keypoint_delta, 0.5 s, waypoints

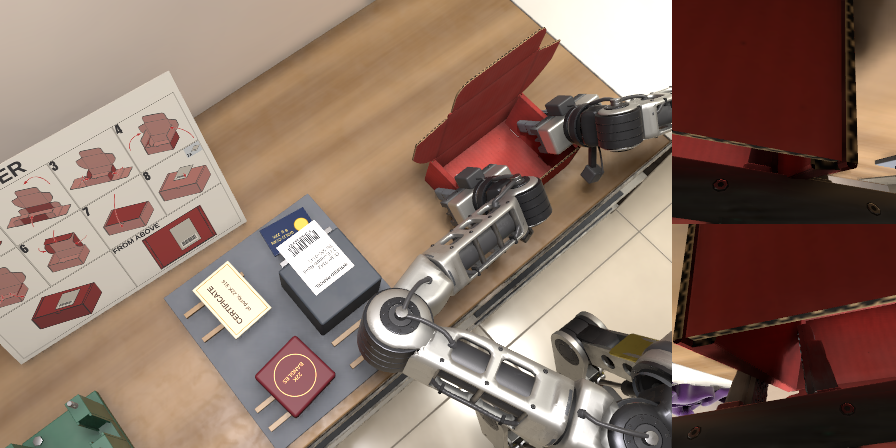R 356 1017 624, -35 78 52, -80 4 -60, 25. L 199 1033 494, -39 80 46, -77 0 -64, 9. Camera 1059, 1 92 39, 100 -1 0

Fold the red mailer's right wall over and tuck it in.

R508503509477503482502499498 L501508500504498508490498496
